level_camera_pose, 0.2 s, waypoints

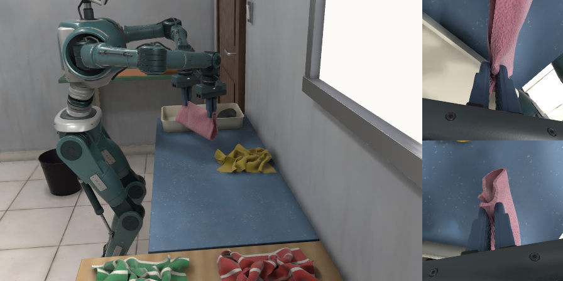R -6 483 1504, 0 100 0, -84 0 -55, 6. L -107 481 1662, 2 100 -2, -84 1 -54, 9. Base. Camera 1428, -1 37 93, 100 2 0
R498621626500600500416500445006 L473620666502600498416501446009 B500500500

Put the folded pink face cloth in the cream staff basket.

R500612639502600497437499423005 L464612668503600498436500423005
